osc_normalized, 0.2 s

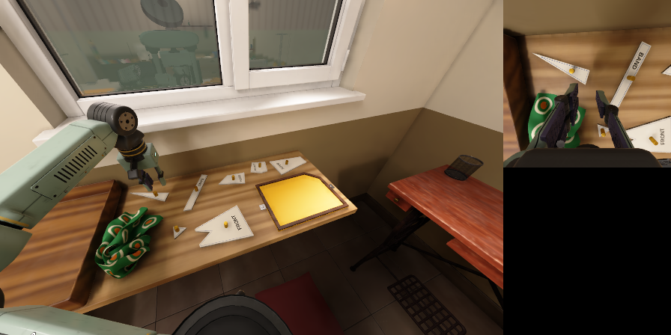R 713 195 111, 16 0 -99, 3 -100 1, 30. Base. Head -14 40. Camera 238 -21 517, 74 -19 -64, -25 -97 0

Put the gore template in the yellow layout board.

[0.143, 0.149, -0.108, 0.002, -0.040, 0.010, 0.49, 0.000, 0.000, 0.000, 0.000, 0.000]
